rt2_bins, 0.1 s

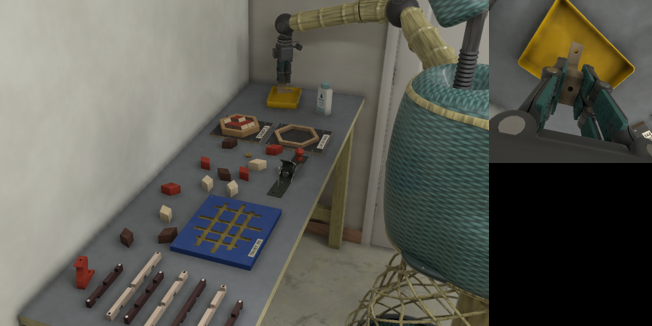R 882 -564 100, 0 0 -100, -71 70 0, 19. Base. Camera -208 1326 957, 49 -71 -51, -83 -56 -1

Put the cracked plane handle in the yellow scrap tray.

0 128 128 123 128 128 128 255 128 128 128
